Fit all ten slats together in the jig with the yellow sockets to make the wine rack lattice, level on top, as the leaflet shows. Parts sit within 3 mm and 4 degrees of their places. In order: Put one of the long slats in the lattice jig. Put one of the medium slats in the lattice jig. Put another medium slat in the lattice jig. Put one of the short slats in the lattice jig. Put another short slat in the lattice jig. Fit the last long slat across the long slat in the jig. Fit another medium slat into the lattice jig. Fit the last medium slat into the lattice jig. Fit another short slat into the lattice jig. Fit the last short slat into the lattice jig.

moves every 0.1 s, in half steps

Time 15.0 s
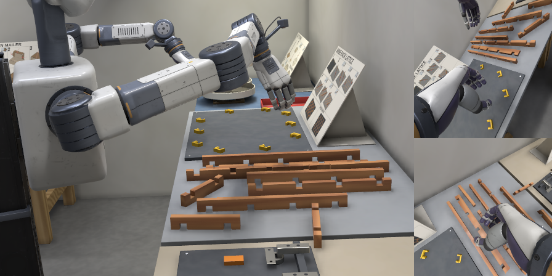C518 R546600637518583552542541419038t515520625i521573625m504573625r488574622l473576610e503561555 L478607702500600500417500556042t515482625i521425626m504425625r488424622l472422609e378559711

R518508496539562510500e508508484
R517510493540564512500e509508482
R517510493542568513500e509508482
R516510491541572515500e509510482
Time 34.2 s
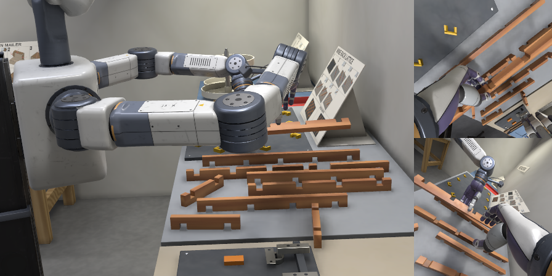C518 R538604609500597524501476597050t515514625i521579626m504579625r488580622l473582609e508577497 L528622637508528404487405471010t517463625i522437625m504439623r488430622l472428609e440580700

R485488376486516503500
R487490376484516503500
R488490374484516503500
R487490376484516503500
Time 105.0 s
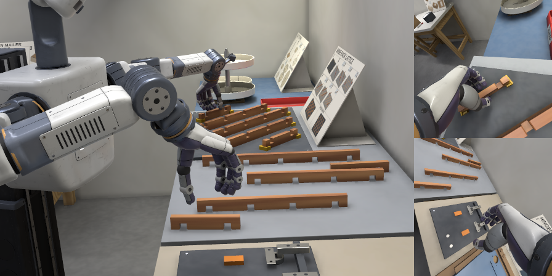C518 R491599471500600500580500560050t515514625i521579626m504579625r488580622l473582609e399573429 L498639786527596504560486421027t515475625i521432626m504433625r487431622l473429609e441588703

L517436440499510504500e464512504
L530452400498516506500
L536470375498520506500
L538486369497522508500
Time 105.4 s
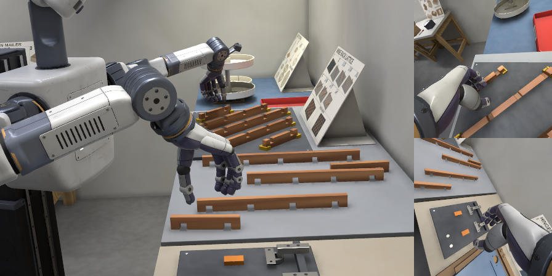C518 R491599471500600500580500560050t515514625i521579626m504579625r488580622l473582609e399573429 L503629768525597501552488415027t515474625i521432626m504433625r487431622l473429609e433591704

L538498369497522508500
L541500368497522508500m500499500
L541502368497520508500e504502499
L542502366497522509500e520502499
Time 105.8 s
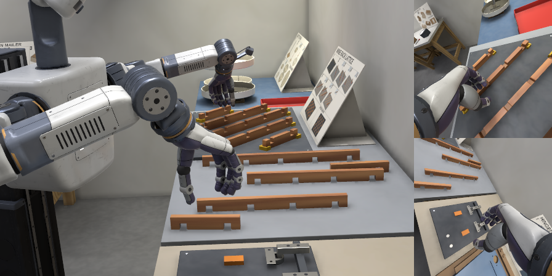C518 R491599471500600500580500560050t515514625i521579626m504579625r488580622l473582609e399573429 L511628742520598498540490409027t515474625i521432626m504432625r487431622l473429609e431591704

L542502364497522509500
L540502366497522508500
L540504366499522508500
L540502366499522508500
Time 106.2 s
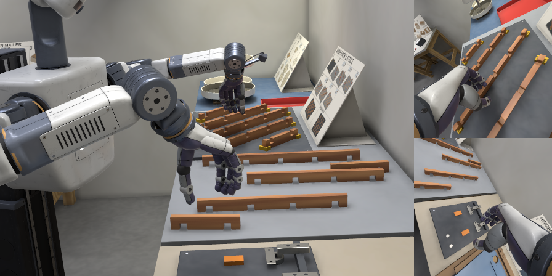C518 R491599471500600500580500560050t515514625i521579626m504579625r488580622l473582609e399573429 L519628715514599495526492404027t515474625i521432626m504432625r487431622l473429609e437589704

L542502366499522508500
L540502366499522508500
L540502366499522508500
L539502367499522508500
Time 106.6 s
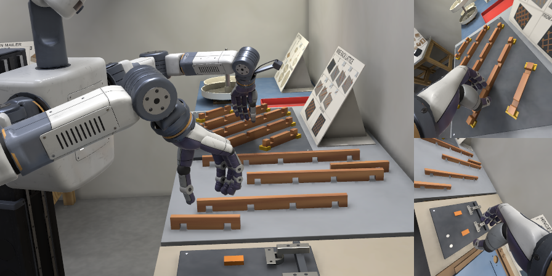C518 R491599471500600500580500560050t515514625i521579626m504579625r488580622l473582609e399573429 L527628688508600494512493401027t515474625i521432626m504432625r487431622l473429609e452582701

L541504368500520506500
L539508374502520507500
L534512387502518507500e585468452
L527518408501516504500e569468455
